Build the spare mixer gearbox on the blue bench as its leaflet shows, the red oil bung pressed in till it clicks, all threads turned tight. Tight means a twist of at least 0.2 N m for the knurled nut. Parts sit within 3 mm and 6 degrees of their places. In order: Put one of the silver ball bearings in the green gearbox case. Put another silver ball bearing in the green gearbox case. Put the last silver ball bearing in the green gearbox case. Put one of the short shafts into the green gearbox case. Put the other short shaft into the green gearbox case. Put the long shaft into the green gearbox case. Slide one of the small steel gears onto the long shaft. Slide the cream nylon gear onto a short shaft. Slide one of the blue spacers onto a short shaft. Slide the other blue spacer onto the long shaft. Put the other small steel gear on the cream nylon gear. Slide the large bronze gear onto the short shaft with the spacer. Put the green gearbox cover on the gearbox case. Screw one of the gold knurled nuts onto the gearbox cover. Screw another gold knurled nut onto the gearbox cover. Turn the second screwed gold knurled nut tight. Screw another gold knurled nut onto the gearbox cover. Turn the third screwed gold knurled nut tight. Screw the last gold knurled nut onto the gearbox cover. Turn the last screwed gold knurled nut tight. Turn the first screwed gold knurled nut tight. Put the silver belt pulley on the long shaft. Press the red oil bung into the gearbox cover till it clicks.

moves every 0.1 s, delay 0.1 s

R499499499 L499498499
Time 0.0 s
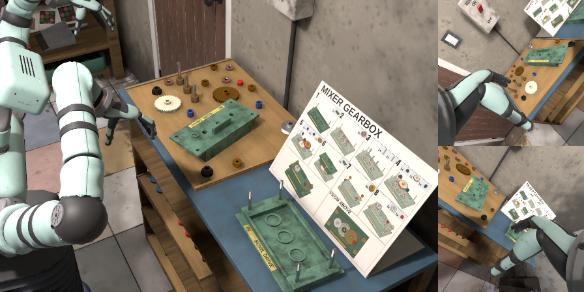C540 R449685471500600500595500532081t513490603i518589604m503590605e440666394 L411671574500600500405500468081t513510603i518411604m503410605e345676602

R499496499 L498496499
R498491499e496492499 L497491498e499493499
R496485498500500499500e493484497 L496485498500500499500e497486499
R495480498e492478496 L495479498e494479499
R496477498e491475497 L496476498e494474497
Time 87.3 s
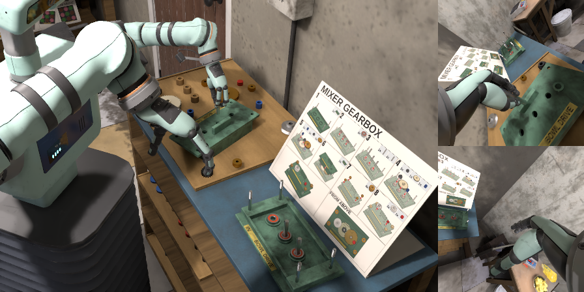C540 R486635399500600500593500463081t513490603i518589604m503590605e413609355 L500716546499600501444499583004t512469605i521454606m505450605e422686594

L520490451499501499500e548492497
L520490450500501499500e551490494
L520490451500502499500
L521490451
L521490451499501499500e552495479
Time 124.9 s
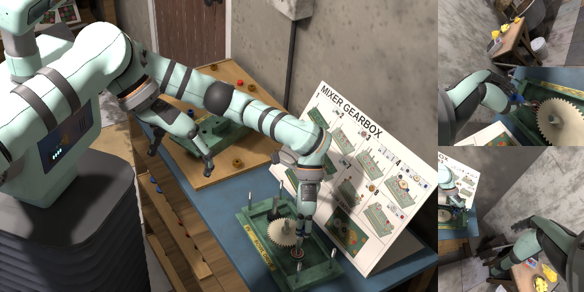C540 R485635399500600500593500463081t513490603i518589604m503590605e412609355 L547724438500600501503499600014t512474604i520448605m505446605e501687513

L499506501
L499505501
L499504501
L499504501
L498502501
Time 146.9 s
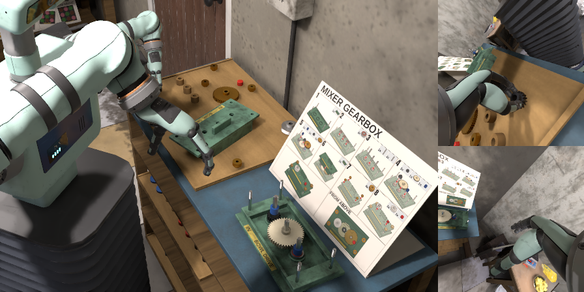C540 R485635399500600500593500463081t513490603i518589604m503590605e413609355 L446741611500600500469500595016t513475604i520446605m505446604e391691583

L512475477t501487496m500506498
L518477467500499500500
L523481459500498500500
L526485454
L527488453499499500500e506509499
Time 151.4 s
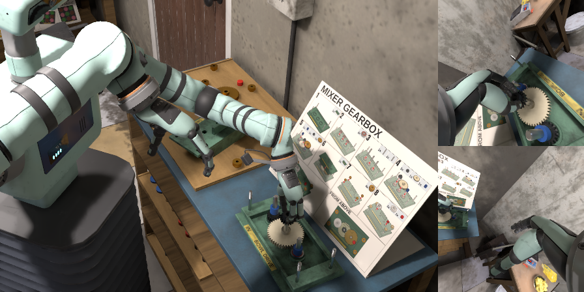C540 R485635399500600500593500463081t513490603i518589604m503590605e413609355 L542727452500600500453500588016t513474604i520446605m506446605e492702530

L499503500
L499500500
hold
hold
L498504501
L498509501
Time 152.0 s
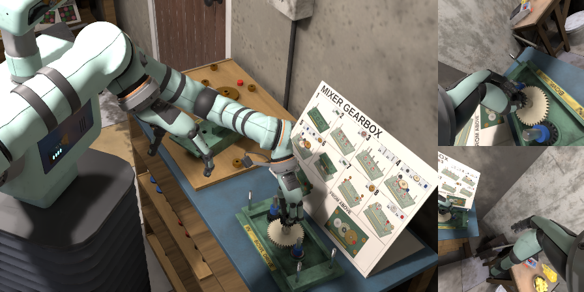C540 R485635399500600500593500463081t513490603i518589604m503590605e413609355 L542729452500600500453500588016t513474604i520446605m506446605e491703530

L499510500
L499509500
L499507501
L499504501
L499501501
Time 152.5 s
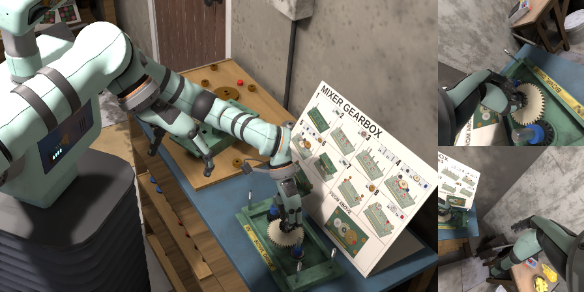C540 R485635399500600500593500463081t513490603i518589604m503590605e413609355 L542735452500600500453500588016t513474604i520446605m506446605e489705530

hold
L499499500
hold
hold
hold
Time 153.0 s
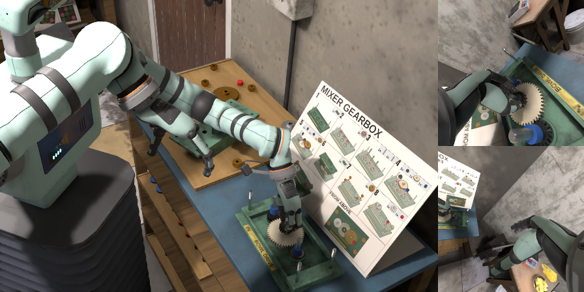C540 R485635399500600500593500463081t513490603i518589604m503590605e413609355 L542736452500600500453500588016t513475604i520447605m506446605e489706530

hold
L499499501
hold
hold
L499498501t501491498i499505499m500504499
Lt500497500i500502500m500502500
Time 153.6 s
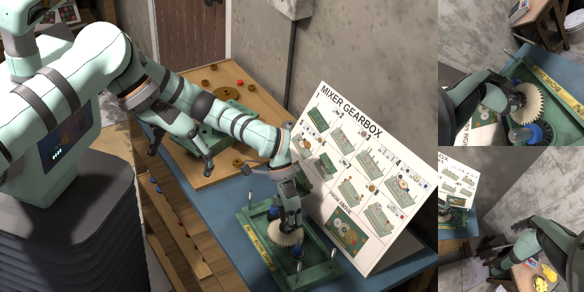C540 R485635399500600500593500463081t513490603i518589604m503590605e413609355 L542736452500600500453500588016t513475604i520446605m506446605e489706530

Lt500501500i500499500m500499500
Lt500501500i500499500
Lt500502500i500498500m500498500
L499496501t500502500i500498500m500498500
L499487501t500506500i500494500m500494500
L499476503t500507500i500493500m500493500
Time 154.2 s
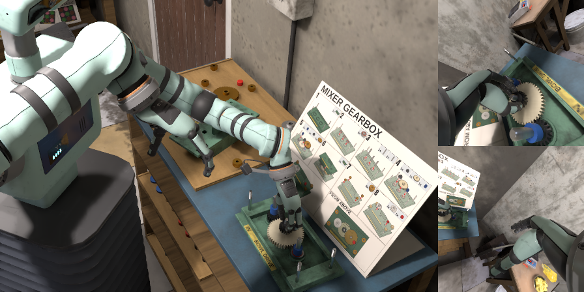C540 R485635399500600500593500463081t513490603i518589604m503590605e413609355 L542735452500600500453500588022t513478604i520443605m506443605e489706530

L497466509t500506500
L495463514e506488510
L496476510
L498491504
hold
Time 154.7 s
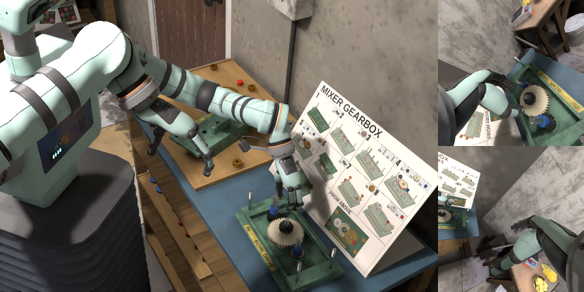C540 R485635399500600500593500463081t513490603i518589604m503590605e412609355 L540721456500600500453500588035t512484604i520437605m506436605e492701535

hold
Lt500501500i500499500
Lt500503501i499496501m499504498
Lt500511502i497487502m499516489
Lt500519500i496480500m499523476
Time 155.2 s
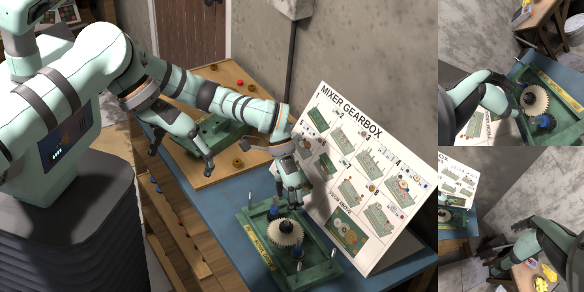C540 R485635399500600500593500463081t513490603i518589604m503590605e413609355 L541721456500600500453500588037t512486605i520434606m505439604e492700535

Lt500521498i495480497m500521464
Lt500516497i495487497m501510471
Lm501502485
Lm500502494
Lm500501497
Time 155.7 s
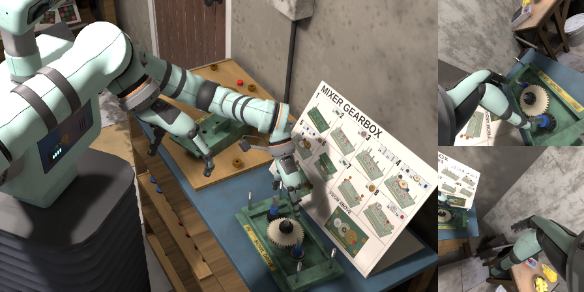C540 R485635399500600500593500463081t513490603i518589604m503590605e413609355 L541721456500600500453500588061t512510603i513411604m505462566e492700535

L498497503t501493501i500503501
L495487520t501489498i500508501
L490477538t501486493i500511497m500500499
L487481548t500487487i500512491
L487490552t500489489i500512487
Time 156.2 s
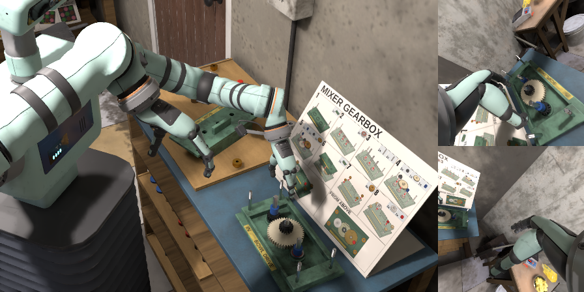C540 R486635398500600500593500463081t513490603i518589604m503590605e412609355 L538715467501600500453500588042t513497600i513422603m505463563e491698543

L487497553t500490493i500510490e478498543
L488500553t499497498i500508495e474499541
L488502552t500496499i500502498e472497539
L487503553t500499499i500501499e469495538
L487503553t501495499i501504499m500500499e467495535
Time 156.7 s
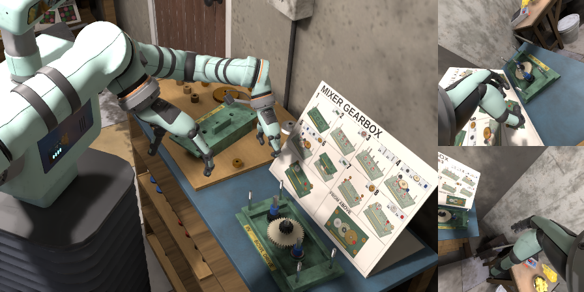C540 R486635399500600500593500463081t513490603i518589604m503590605e413609355 L531715496501600500453501588025t513486591i513435591m505463562e478697566

L487503553t500499500i500502500m500500501e466495531
L487503552t500497500i500504500m500500499e466495527
L487503552t500492499i501509498m500500497e465495523
L487504552t500501500i500499500m500500501e466496519
L487504552m500500501e467497516
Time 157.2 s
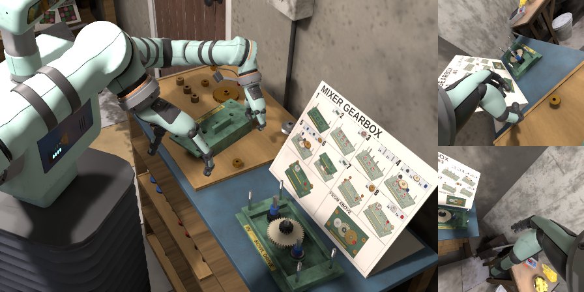C540 R485635399500600500593500463081t513490603i518589604m503590605e413609355 L524717525500600500453501588015t513480590i514442590m505463560e458694583

L487503552m500500502e470498513
L487503553
L487503553
L487503552
L487503552
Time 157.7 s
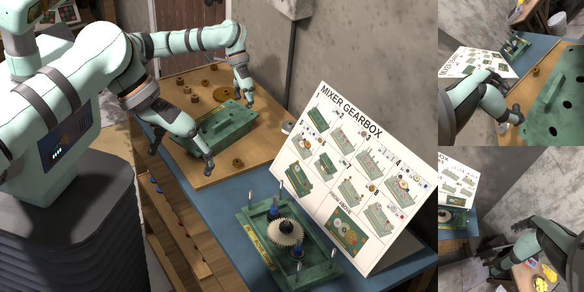C540 R486635399500600500593500463081t513490603i518589604m503590605e413609355 L517719554500600500453501588022t513485590i514437591m505463562e441693590

L487503552e485497504
L487503552e488497503
L487504553e491495503
L487506552e495495503
L487509551
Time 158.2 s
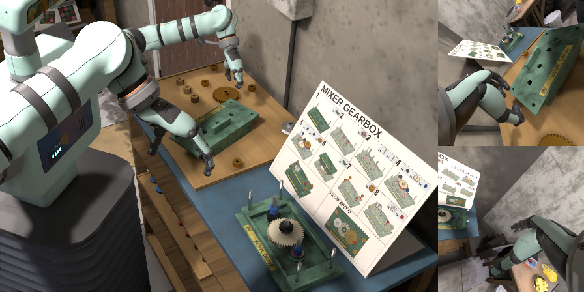C540 R486635399500600500593500463081t513490603i518589604m503590605e413609355 L511722583500600499453501588022t513485590i514436591m505463563e433691592

L488513548
L489517543
L492520530
L495519516
L497511507
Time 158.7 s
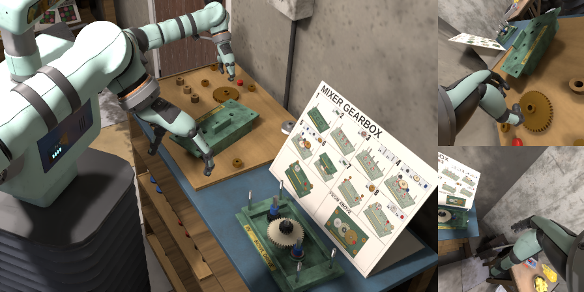C540 R486635399500600500593500463081t513490603i518589604m503590605e413609355 L506732604500600499453501588022t513485590i514436591m505463563e434691592

hold
L498499500
hold
L499502499
L501518500
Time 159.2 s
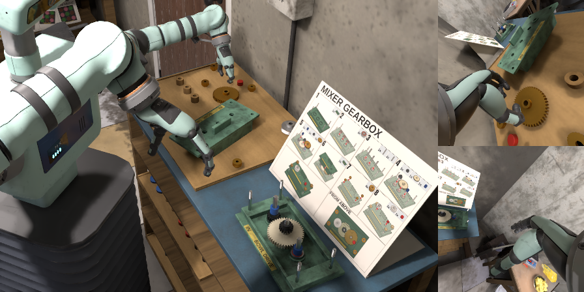C540 R485635399500600500593500463081t513490603i518589604m503590605e413609355 L505734606500600500453500588022t513485590i514436591m505463563e435692591

L503532501
L502527500
L500514499
L498507499
L498504499
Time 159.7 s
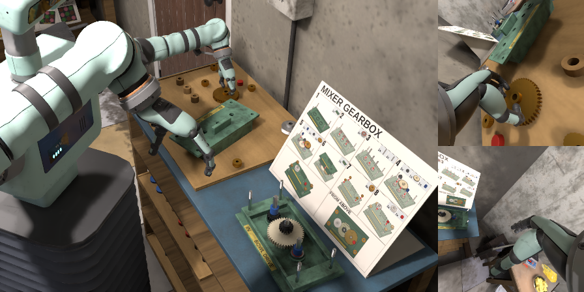C540 R486635399500600500593500463081t513490603i518589604m503590605e413609355 L506746606500600500453500588022t513485590i514436591m505463563e439697588

L499504500
L499504500
hold
Li500500501
hold
hold
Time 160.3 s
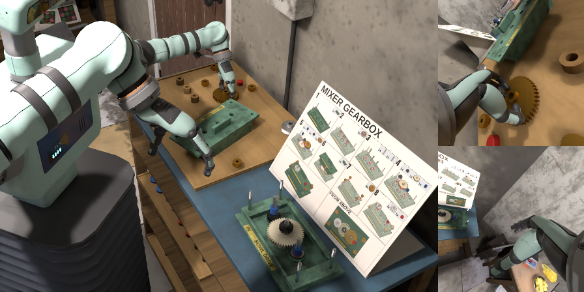C540 R485635399500600500593500463081t513490603i518589604m503590605e413609355 L506749606500600500453500588022t513485590i514437591m505463563e439698587

Lt500496500i500504501
hold
Lt501496500i501505500
Lt501497500i501505500
Li501505500
Lt500498500i500504501
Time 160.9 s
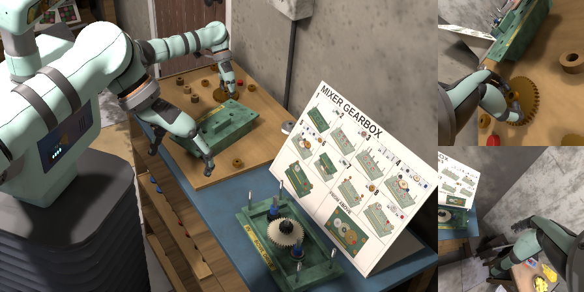C540 R486635399500600500593500463081t513490603i518589604m503590605e413609355 L506749606500600500453500588014t514480590i515443591m505463563e439698587

Lt500498500i500504501
Lt500497500i499499500
Lt500499500i500501500
Lt500494498i501507497m500500499
Lt501487494i502514493m500500497
Lt502482491i504518490
L499494499m500500497
L499486499t503481491i504519490m500500497
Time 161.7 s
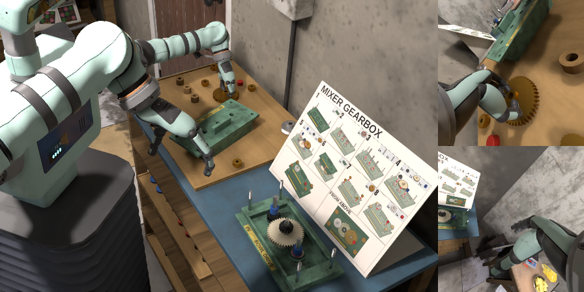C540 R486635399500600500593500463081t513490603i518589604m503590605e413609355 L506749606500600500453500588009t514477590i515446591m505463560e439699587

L500475498500499499500
L500468495500498500500i504519488m500500497
L501461487500497500500e491490507
L503457478500496500500
L506460468500496500500t501481489m500500498
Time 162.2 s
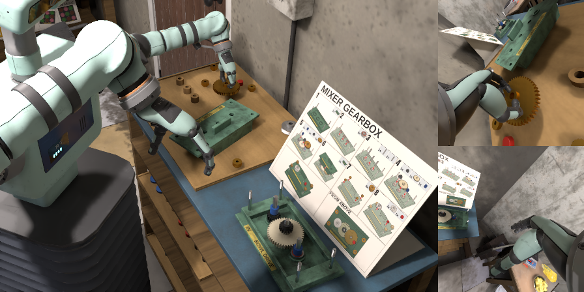C540 R486635399500600500593500463081t513490603i518589604m503590605e412609355 L507737603500600501451499587009t515477591i515447592m505463556e435695590

L509467459499496500500
L510475453499496500500
L510482449499496500500m500499498
L511487447499496499500
L511490446499496499500e510508495
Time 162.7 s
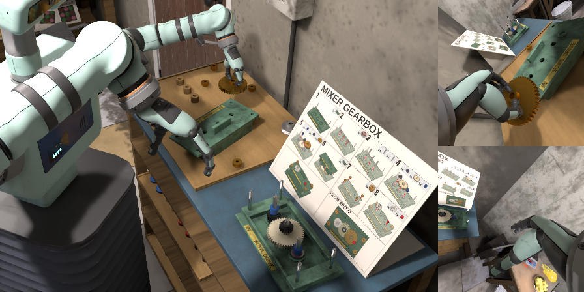C540 R486635399500600500593500463081t513490603i518589604m503590605e413609355 L513722581499600501444499583009t515476591i515447592m505463554e432691592

L511491446499496500500
L511492446499495500500
L511492446499495499500
L511492446499496499500e524504493
L512492446499496499500
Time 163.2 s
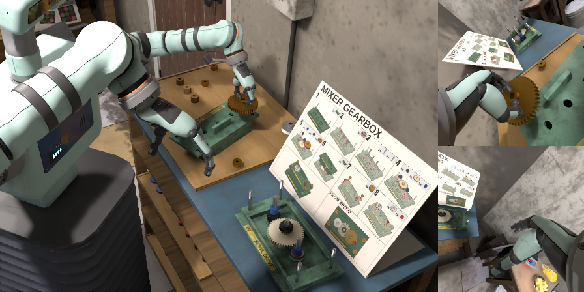C540 R486635399500600500593500463081t513490603i518589604m503590605e413609355 L520720552499600501437499578009t515476591i515447593m505462553e439693590

L512491446499496499500
L511491447499496499500e534501487
L511492447499495499500
L511491446499495499500
L511491446499496499500e539503475
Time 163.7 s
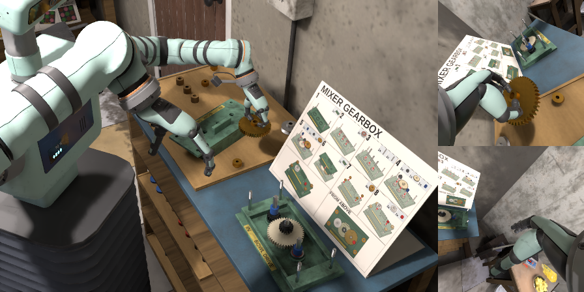C540 R486635399500600500593500463081t513490603i518589604m503590605e413609355 L527718523499600501431499572009t515476591i515447593m505462553e457694584

L511491446499496499500e539507469
L511491446499496499500e538506465
L512491446499496499500e536505461
L512490446499496499500e534505457
L511491446499496499500
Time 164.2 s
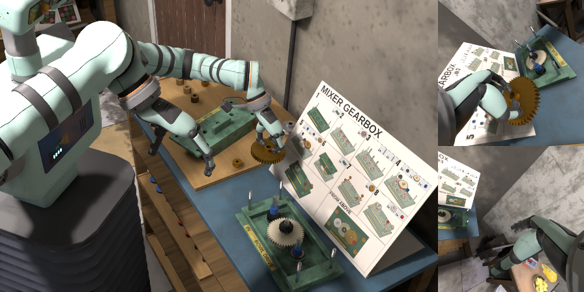C540 R486635399500600500593500463081t513490603i518589604m503590605e413609355 L534716494500600501425499567009t515476591i515447593m505462553e478696567

L510491446499495499500
L511491446499495499500
L511492447500496499500
L511494447500496499500
L511497446499496499500
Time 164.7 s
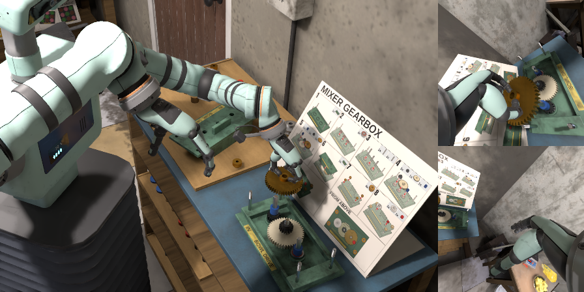C540 R486635399500600500593500463081t513490603i518589604m503590605e412609355 L541714465499600501420499560009t515476591i515447593m505462553e493696541

L510504449499496499500
L509512454499496499500
L506518466499497499500
L502520482499498499500
L500514494
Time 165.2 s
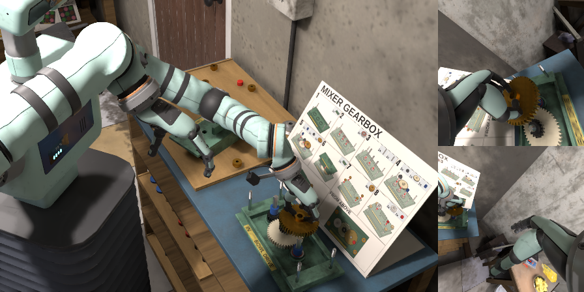C540 R486635398500600500593500463081t513490603i518589604m503590605e412609355 L547720440499600501416499554009t515476591i515447593m505462553e497695517

L499504499500499499500
L499498501
hold
hold
L501501502
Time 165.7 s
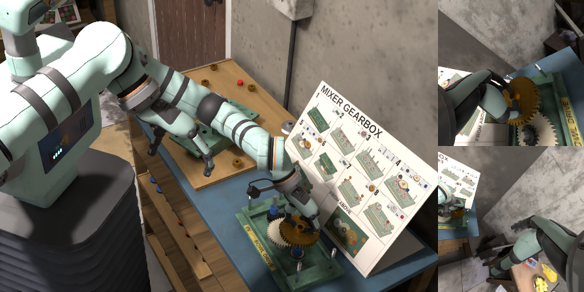C540 R485635399500600500593500463081t513490603i518589604m503590605e412609355 L548725438500600501415499553009t515476591i515447593m505462553e496697515

L503506503
L502507503
L499506501
L498504500
L498502500
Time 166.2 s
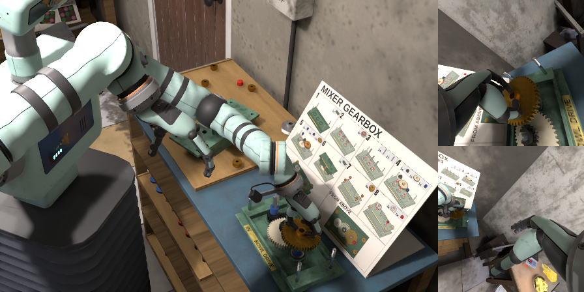C540 R486635399500600500593500463081t513490603i518589604m503590605e412609355 L549730438499600501415499553009t515476591i515447593m505462553e495698516

L498502501
L499502501
L499500500
Lt501482490i504519486
hold
